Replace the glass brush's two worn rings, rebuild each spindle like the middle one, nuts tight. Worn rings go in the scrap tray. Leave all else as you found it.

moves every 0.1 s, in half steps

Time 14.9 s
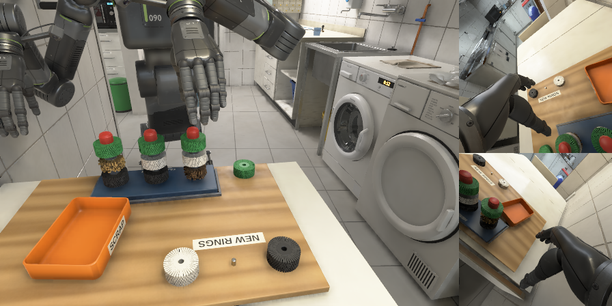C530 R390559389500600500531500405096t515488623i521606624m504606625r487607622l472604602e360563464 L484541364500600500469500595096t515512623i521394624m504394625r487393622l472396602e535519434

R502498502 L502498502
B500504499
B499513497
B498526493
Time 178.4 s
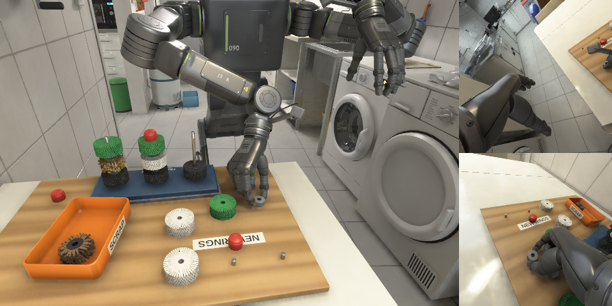C530 R519598369525594476430500428011t515528625i515565626m506544574r490540566l478539559e454521413 L581541404500600500480500598096t515512623i521394624m504394625r487393622l472396602e636524470

Rt501508497i502487496m500500497r500500497l501501498
Rt501514496i502485495
Rm500500497r500500497l501501497
Rt501515496m500500497r500500497
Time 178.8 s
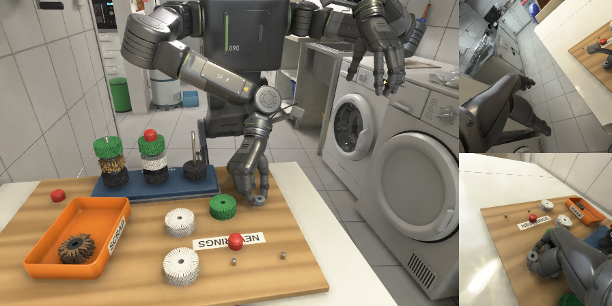C530 R519598369525594476430500428011t515527624i515562625m506544571r490540563l479540557e454521413 L581541404500600500480500598096t515512623i521394624m504394625r487393622l472396602e636524470

Rm500500497l500500498
Rm500500497r500500497l500500498
R499494502
R499476502m500500497r500501497l500501498
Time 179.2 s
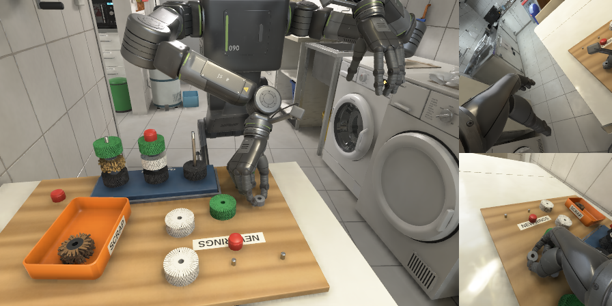C530 R519598369525594476430500428011t515528624i515562625m507544568r490540560l479540554e454521413 L581541404500600500480500598096t515512623i521394624m504394625r487393622l472396602e636524470

R493454504
R480430509
R464418519m500500497r500501498l500501498e453448503
R445420528e435444510
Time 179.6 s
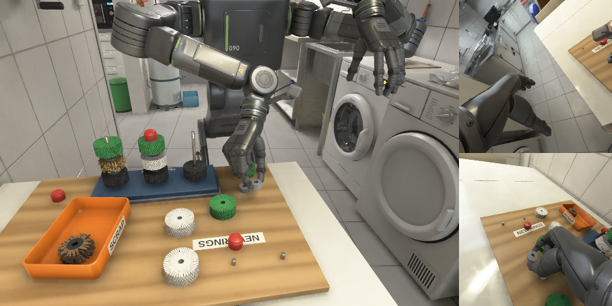C530 R515585371525594476430500428011t515528624i515562625m507544565r490541558l478541552e448513413 L581541404500600500480500598096t515512623i521394624m504394625r487393622l472396602e636524470

R431428536e422452518
R423434540m500501499r500501499e420456524
R423438540
R423436540
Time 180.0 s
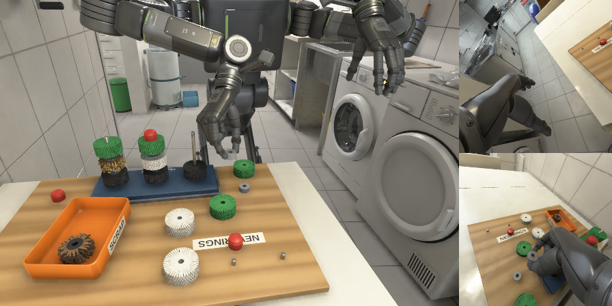C530 R500571378525594476430500428011t515528624i515562625m507545563r490542556l478542551e431503418 L581541404500600500480500598096t515512623i521394624m504394625r487393622l472396602e636524470

R423436540
R423438540
R429446537
R449470527
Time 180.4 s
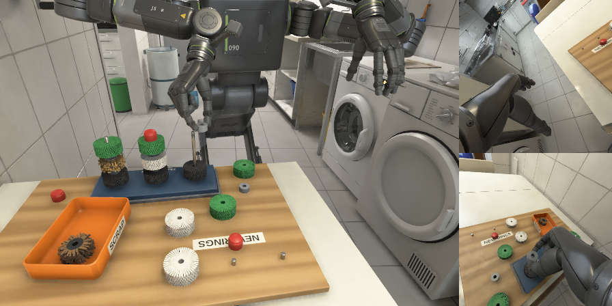C530 R484558386525594476430500428011t515528624i515562625m507545562r490542556l478542551e414499428 L581541404500600500480500598096t515512623i521394624m504394625r487393622l472396602e636524470

R469496518e473498523
R488506509e489500507
R497502503e499500502
Re500500500
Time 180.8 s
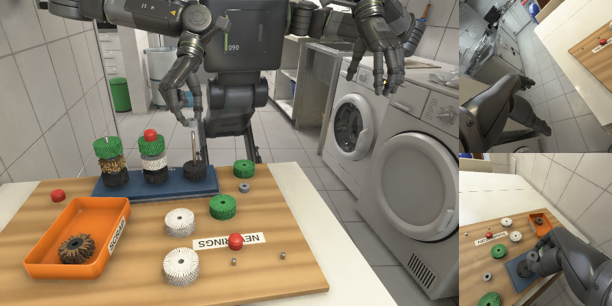C530 R480558389525594476430500428011t515528624i515562625m507545562r490542556l478542551e410499430 L581541404500600500480500598096t515512623i521394624m504394625r487393622l472396602e636524470

hold
hold
R500510502
R500522502
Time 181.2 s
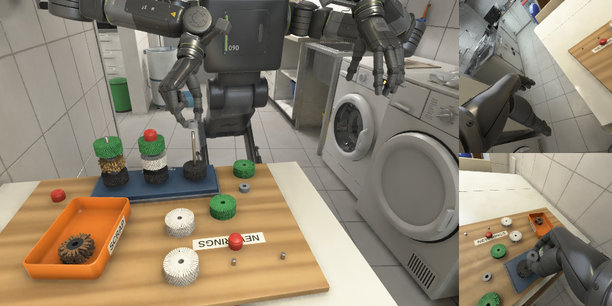C530 R480560389525594476430500428011t515528624i515562625m507545562r490542556l478542551e410499430 L581541404500600500480500598096t515512623i521394624m504394625r487393622l472396602e636524470

R500524502
R500514502
R500506502
R499500502500498500500
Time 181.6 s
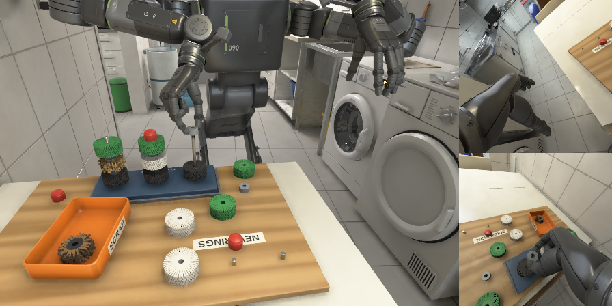C530 R480563389525594476430500428011t515528624i515562625m507545562r490542556l478542551e410501430 L581541404500600500480500598096t515512623i521394624m504394625r487393622l472396602e636524470

hold
hold
R500518502
R500540502e508514492
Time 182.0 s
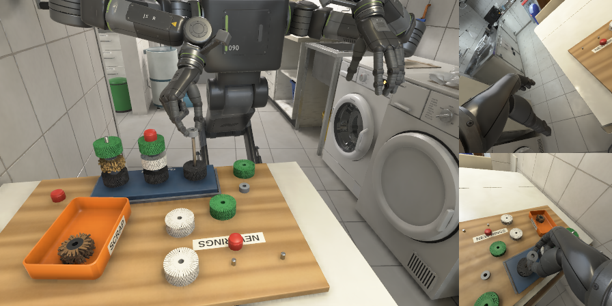C530 R480565389525594477431500428011t515528624i515562625m507545562r490542556l478542551e410502430 L581541404500600500480500598096t515512623i521394624m504394625r487393622l472396602e636524470

R500558502
R500562502
R500564502
R500560502
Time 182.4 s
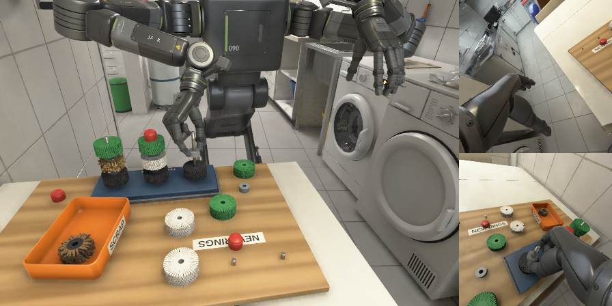C530 R481579389525594477431500428011t515528624i515562625m507545562r490542556l478542551e412508427 L581541404500600500480500598096t515512623i521394624m504394625r487393622l472396602e636524470

R499548502e510518491
R499530502e509508494
R500512502e505504497
Re502504500
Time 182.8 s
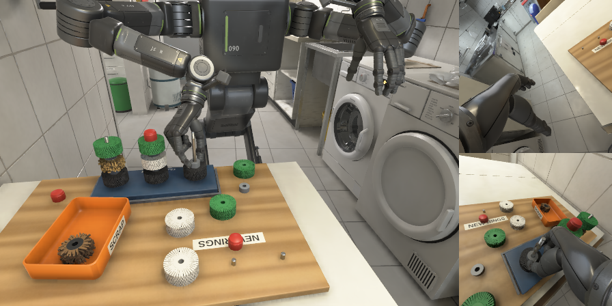C530 R480585389525594476431500428011t515528624i515562625m507545562r490542556l478542551e414511426 L581541404500600500480500598096t515512623i521394624m504394625r487393622l472396602e636524470

hold
hold
Rt501511497i502490497
R500496500t500504499i500497499
R498492500t500499500i500501500
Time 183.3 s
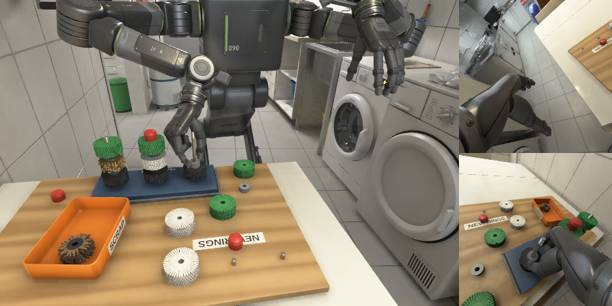C530 R480585389525594476431500428011t515528624i515563625m507545562r490542556l478542551e414511426 L581541404500600500480500598096t515512623i521394624m504394625r487393622l472396602e636524470

R499488502t500499500i500501500
R500472502t500498500i500501500
R500450502t500498500i500502500
R500424502t500494500i500507500m500500502r500499501l500499501
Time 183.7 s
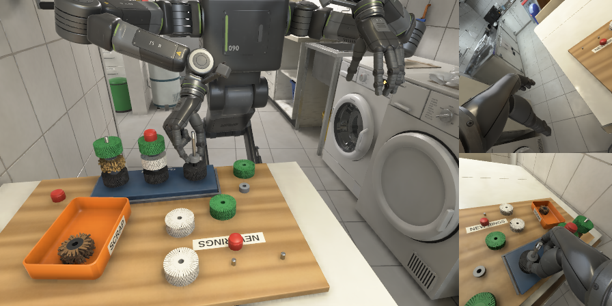C530 R480579389525594476431500428015t515525624i515565625m507545562r490542556l478542551e413509427 L581541404500600500480500598096t515512623i521394624m504394625r487393622l472396602e636524470

R500408500t500490500i500512500m500499506r500497503l500500503e487456514
R498404492t500486500i500516500r500499506l500499504e492450517
R497420478t500483500i500517500m500500506r500499505l501498506 Le498498500
R495464448i500514500m500500506
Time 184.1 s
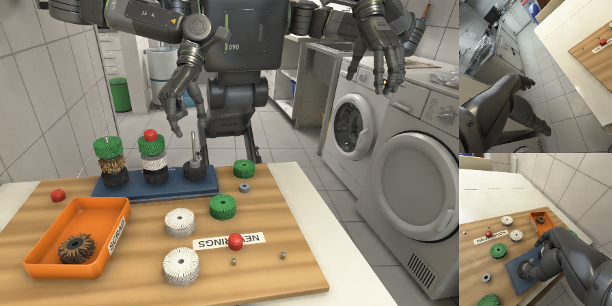C530 R480560386525594476431500428038t515511624i515582625m507544569r490540561l478541556e410499430 L581540404500600499480501598096t515512623i521394624m504394625r487393622l472396602e636523471

R493524423r500500502l500500502e512512489
R492542403r500500502l500500502e520516483
R492548403m500499501r500500502e524522480
R491550407r500500502e531528476
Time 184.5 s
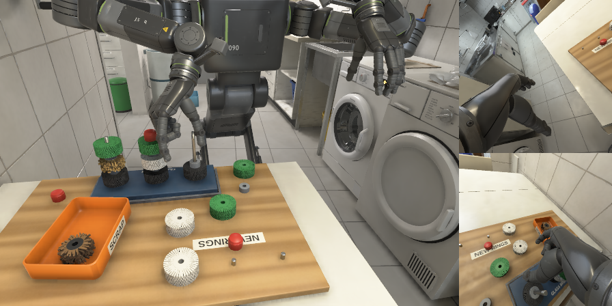C530 R479568368525594477431501428049t515503624i515590625m507544573r490540564l478540559e413503427 L581541404500600500480500598096t515512623i521394624m504394625r487393622l472396602e636524470

R492552411r500500502l501499501e535524475
R492562426498500500500e531532478
R494570442e530538480
R496564468e527536483
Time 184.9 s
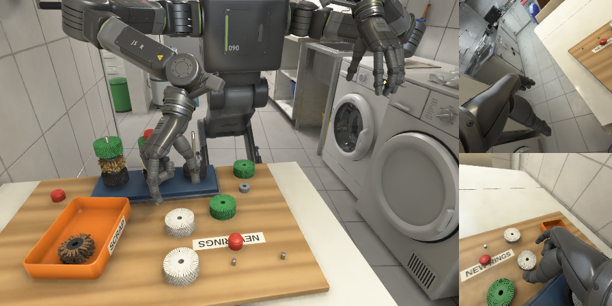C530 R477580351525594477431501428049t515503624i515590625m507543574r490540566l479539560e420509422 L581541404500600500480500598096t515512623i521394624m504394625r487393622l472396602e636524470

R499548488
R500528500
hold
hold
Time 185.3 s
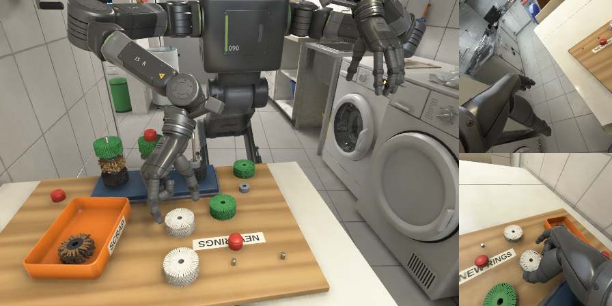C530 R477587350525594476431500428049t515503624i515590625m507543574r490540566l479539560e422513421 L581541404500600500480500598096t515512623i521394624m504394625r487393622l472396602e636524470

hold
hold
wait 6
R501520504t500503500i500497500
R499540504t500508500i500492500m500500499r500500499l500501498
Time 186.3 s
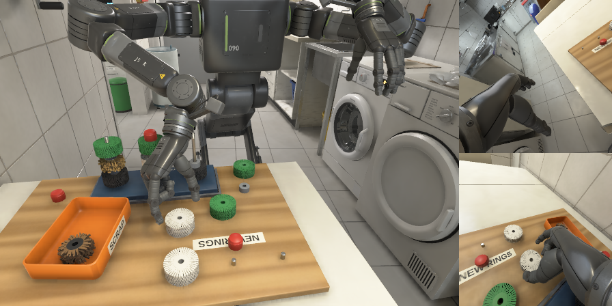C530 R477587350525594476431500428049t515503624i515590625m507543574r490540566l479539560e422514421 L581541404500600500480500598096t515512623i521394624m504394625r487393622l472396602e636524470

R499546504t500503500i500497500m499500500r499500500l500500499
R499534502t500499500i500502500
R500518502i500504500m500500501r500500501l500500501
hold
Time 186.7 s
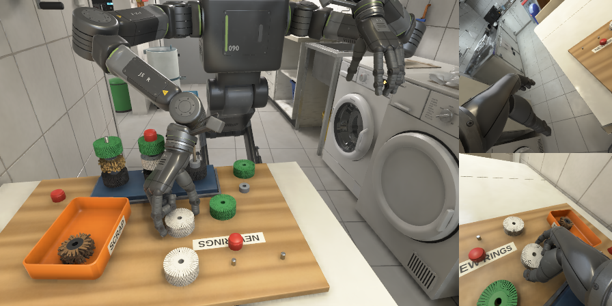C530 R477597350525594477431500428045t515506624i515588625m506543574r490540566l479539559e424518421 L581541404500600500480500598096t515512623i521394624m504394625r487393622l472396602e636524470

hold
R499498502t500503500i500497500
R499498502t500509500i500492500
Rt500512500i500488500
Rt500501500i500497500
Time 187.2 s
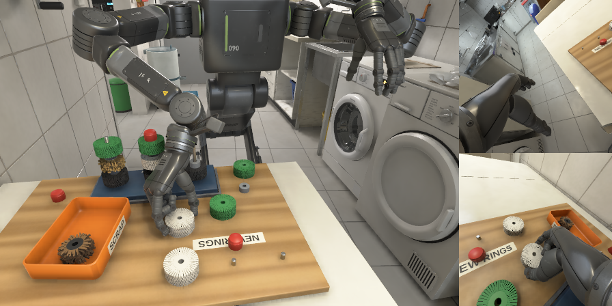C530 R477597350525594476431500428035t515513624i515581625m506543574r490540566l479539560e423518421 L581541404500600500480500598096t515512623i521394624m504394625r487393622l472396602e636524470

Rt500504500i500496500m500500499r500500499l500500499
Rt501509499i501491499m500500497r500500497l500500497
Rt501514498i501486498l501500497
Rm500500497r500500497
Rt501515498i501485498m500500497r500500497l501501498
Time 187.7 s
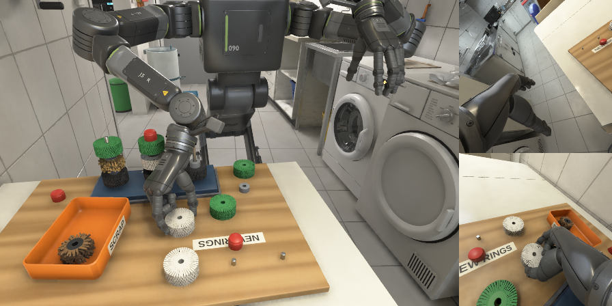C530 R477597350525594476431500428032t515514624i515579625m506543571r490540563l479539557e423518421 L581541404500600500480500598096t515512623i521394624m504394625r487393622l472396602e636524470

Rm500500497r500500497l500500498
Rm500500497r500500497l500500498
R500494502m500500497r500500497l500500498
R500476502e498484500
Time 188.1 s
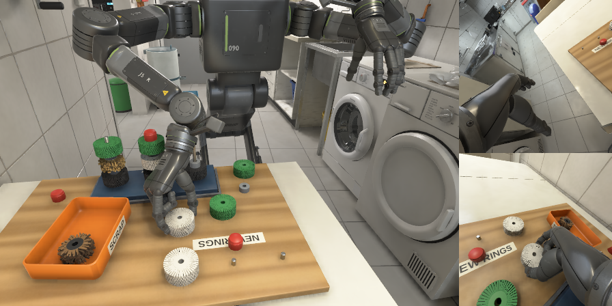C530 R477596350525594477431500428032t515514624i515579625m506543567r490540559l479540554e423518421 L581541404500600500480500598096t515512623i521394624m504394625r487393622l472396602e636524470

R499454504m500500497r500501498l500501498e494472501
R501428514e484462508
R502414526e478460512
R504408540m500501498r499501499l500501499e471456518
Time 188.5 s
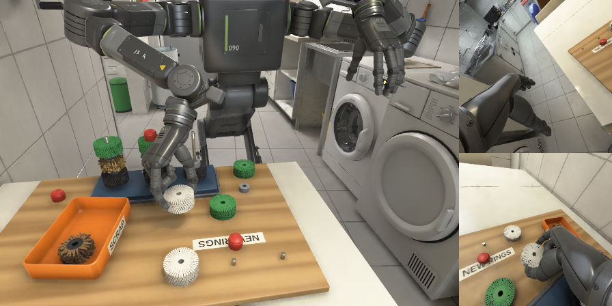C530 R477581354525594476431500428032t515514624i515579625m506543564r490541558l479541552e420511422 L581541404500600500480500598096t515512623i521394624m504394625r487393622l472396602e636524470

R506416556e472458519
R507424570e470462522
R508434581m500501500r500501499l500500499e472470521
R510440588e474472521
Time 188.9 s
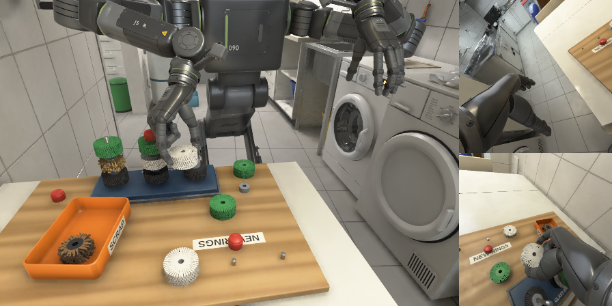C530 R479566369525594476431500428033t515514624i515579625m506545563r490542557l478542551e414503427 L581541404500600500480500598096t515512623i521394624m504394625r487393622l472396602e636524470

R510442588e484476517
R509446586e485476514
R508454582e489478513
R507474560e498484507
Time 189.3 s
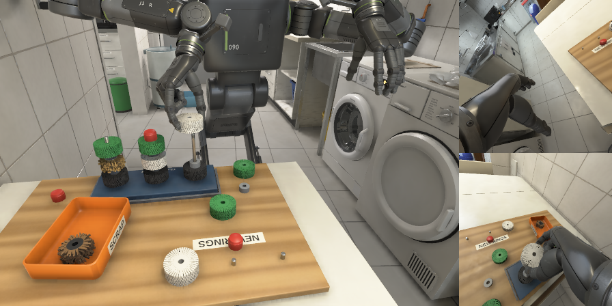C530 R481555386525594476431500428033t515514624i515579625m506545563r490542556l478541551e410498430 L581541404500600500480500598096t515512623i521394624m504394625r487393622l472396602e636524471

R505502538
R502510516
hold
hold
hold
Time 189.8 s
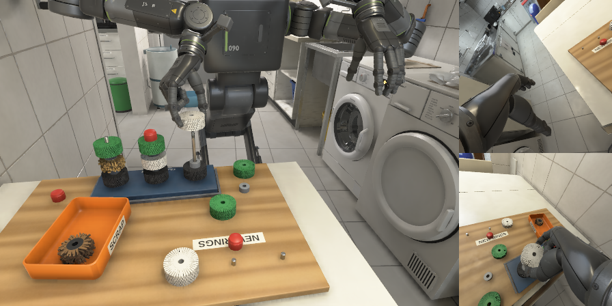C530 R481557389525594476431500428033t515514624i515579625m506545563r490542556l478541551e410498430 L581541404500600500480500598096t515512623i521394624m504394625r487393622l472396602e636524470

R500510502
R500522502
R500522502
R500514502
